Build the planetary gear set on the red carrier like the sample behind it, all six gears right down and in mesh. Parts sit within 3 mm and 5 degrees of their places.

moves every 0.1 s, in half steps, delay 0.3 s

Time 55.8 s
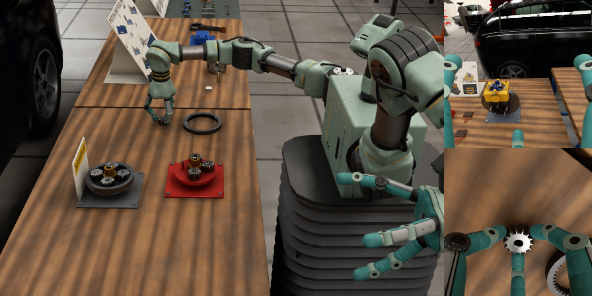C533 R452727652500600500600500500036t500474647i522513647m477514647e523668655 L549623389402519496487456589142t500582647i571459647m429459647e575584447

R503408495t500512495
R504382489
R507366479
R511364466500498500500
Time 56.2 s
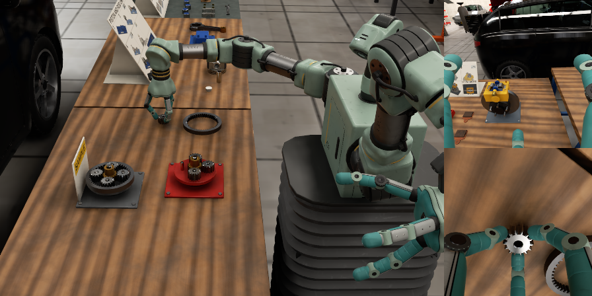C533 R453723652500600500600500500032t500477646i520511646m478513646e524664655 L549623390402519496487456589142t500582647i571459647m429459647e575584447

R520378441
R526400415
R530434390500498500500
R534464376
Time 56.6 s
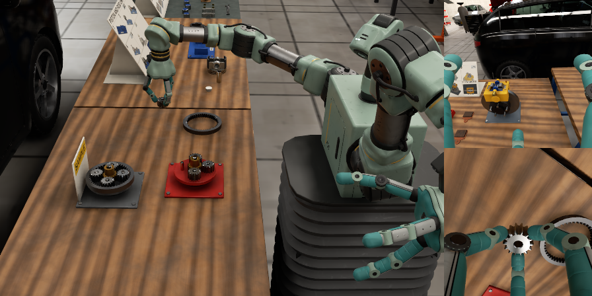C533 R453703649499600500600501500032t500477646i520511646m478513646e524652654 L549623389402519495487456589142t500582647i571459647m429459647e575584447

R537486367
R539496363500498498500
R540498361i483493492m517490492
R540498361498496498500
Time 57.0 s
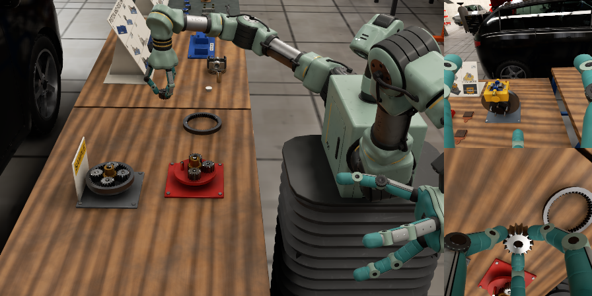C533 R458693632499600500600501501032t500477646i520511646m478513646e524649653 L549623389402519495487456589142t500582647i571459647m429459647e575584447

R540498361
R539498363
R539498363500498500500
R539500363
